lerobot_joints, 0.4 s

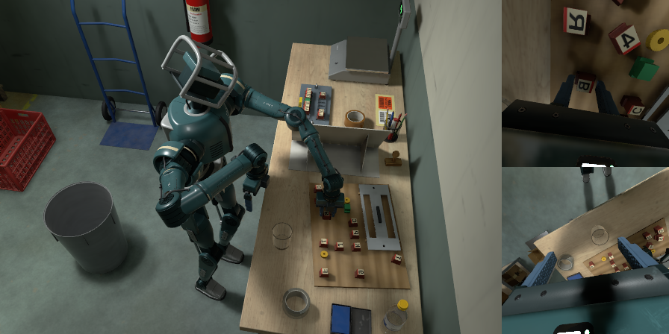R joints 132 53 -104 116 -59 97 -118, 360 -210 346, 0 0 -100, 0 100 0, 110. L joints 88 -2 -119 44 110 -69 -28, 579 25 40, 0 0 -100, 94 34 0, 39. Torso joints 498. Base. Camera 735 -1030 1560, -28 58 -76, 91 40 -3
{"right_j1.pos": 132.1, "right_j2.pos": 52.5, "right_j3.pos": -104.2, "right_j4.pos": 115.6, "right_j5.pos": -58.9, "right_j6.pos": 97.2, "right_j7.pos": -118.2, "right_grip.pos": 100, "left_j1.pos": 87.5, "left_j2.pos": -1.8, "left_j3.pos": -118.8, "left_j4.pos": 43.8, "left_j5.pos": 110.1, "left_j6.pos": -68.7, "left_j7.pos": -28.0, "left_grip.pos": 35, "t1.pos": 498.3, "forward.pos": 0.0, "left.pos": 0.0, "turn_left.pos": 0.0}

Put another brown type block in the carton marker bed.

{"right_j1.pos": 132.1, "right_j2.pos": 52.5, "right_j3.pos": -104.2, "right_j4.pos": 115.6, "right_j5.pos": -58.9, "right_j6.pos": 97.2, "right_j7.pos": -118.2, "right_grip.pos": 100, "left_j1.pos": 87.5, "left_j2.pos": -1.7, "left_j3.pos": -118.8, "left_j4.pos": 43.9, "left_j5.pos": 110.1, "left_j6.pos": -68.7, "left_j7.pos": -27.9, "left_grip.pos": 0, "t1.pos": 498.3, "forward.pos": 0.1, "left.pos": -0.2, "turn_left.pos": 0.0}
